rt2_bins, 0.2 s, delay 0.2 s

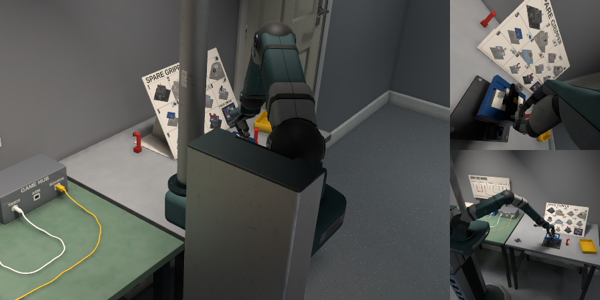R 591 461 119, 31 -11 -94, 45 89 4, 10, tips 15 28 124, 16 62 126, 7 44 66. Base. Camera -867 -459 1017, 72 49 -49, 59 -81 6

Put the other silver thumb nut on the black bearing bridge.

0 128 128 127 128 128 128 255 128 128 128 128 128 128 128 128 128 128 128 128
